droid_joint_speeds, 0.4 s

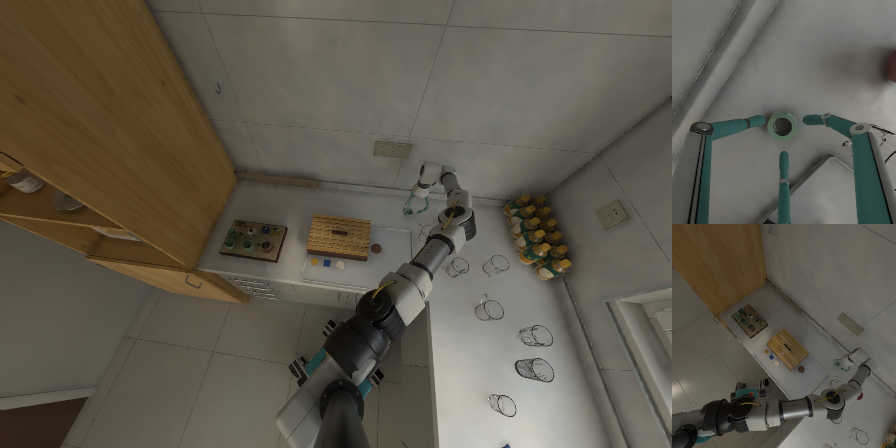R joints 52 96 -85 44 -61 69 -12, 243 -857 53, 0 0 -100, -71 71 0, 66, tips 0 -39 199, 34 20 199, -34 20 199. Torso joints 366. Base. Head -46 59. Camera 45 -63 1076, 36 -36 -86, -72 -70 0

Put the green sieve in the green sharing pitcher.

[-0.07, -0.06, -0.09, -0.04, 0.13, -0.11, -0.04, 0.63, 0.000, -0.004, 0.000, 0.005, 0.002, 0.000, -0.005, 0.004, 0.000, 0.000, 0.000, 0.000, 0.000, 0.00, 0.00]
